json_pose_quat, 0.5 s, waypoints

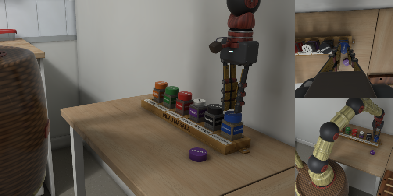R 702 38 125, 0 0 -100, 37 -93 1, 21. Base. Camera 325 -761 416, 16 94 -31, 99 -16 1
{"arm": {"position": [0.702, 0.038, 0.125], "rotation": [0.002, 0.983, 0.186, 0.002], "gripper": 0.021}, "base": [0.000, 0.000, 0.000]}

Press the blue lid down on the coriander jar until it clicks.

{"arm": {"position": [0.702, 0.038, 0.112], "gripper": 0.022}}
